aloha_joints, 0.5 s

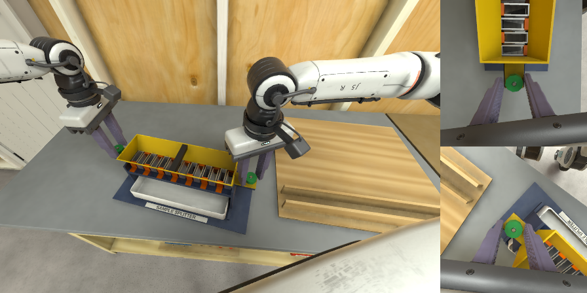R joints 93 48 -93 125 -88 89 -106, 356 -172 144, -2 -1 -100, -5 100 -1, 39. L joints 108 22 -122 71 -65 74 108, 564 164 145, 0 0 -100, -92 39 0, 38. Torso joints 393. Base. Head -17 48. Camera 145 -23 540, 63 -20 -75, -30 -96 0
[1.889, 0.379, -2.123, 1.238, -1.133, 1.284, 1.886, 0.30, 1.631, 0.830, -1.621, 2.178, -1.529, 1.559, -1.848, 0.30, 0.393, 0.000, 0.000, 0.000, -0.301, 0.846]

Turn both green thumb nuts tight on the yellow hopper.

[1.889, 0.378, -2.122, 1.237, -1.133, 1.285, 1.890, 0.00, 1.631, 0.830, -1.621, 2.178, -1.531, 1.559, -1.852, 0.00, 0.393, 0.000, 0.000, 0.000, -0.299, 0.846]
